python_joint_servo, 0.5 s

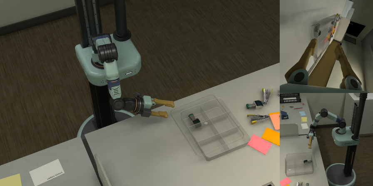R joints 10 51 103 85 67 -63, 416 148 120, 25 89 -38, 9 37 92, 54. Torso joints 649. Camera 1326 -342 1463, -59 24 -77, 40 91 -3
arm.servo_j([0.167, 0.883, 1.805, 1.487, 1.170, -1.096])
arm.gripper.move(0.054)
torso.move(0.649)

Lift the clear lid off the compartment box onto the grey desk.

arm.servo_j([0.241, 1.263, 1.367, 1.531, 1.349, -1.048])
arm.gripper.move(0.051)
